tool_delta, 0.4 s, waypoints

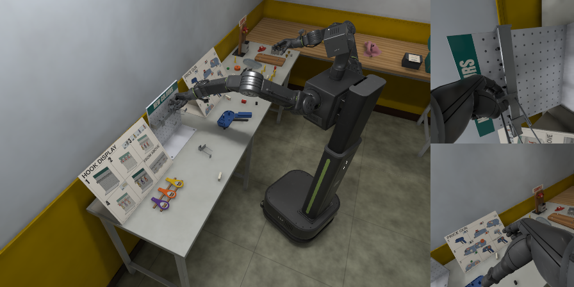R 352 751 1511, -79 54 -29, -30 7 95, 81, tips 13 -10 103, 18 89 104, 3 90 105, -11 90 102, -24 88 86. L -213 913 1179, -56 59 -58, 73 2 -69, 14, tips 17 -43 100, 17 -70 105, 3 -68 105, -7 -28 56, -17 -29 51. Base. Camera 1154, 0 70 71, 100 0 0

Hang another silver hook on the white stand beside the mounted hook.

R500500500500500500500 L496488498503492497486t500491495i500507500m500504499r500500500l501500500 B500500500
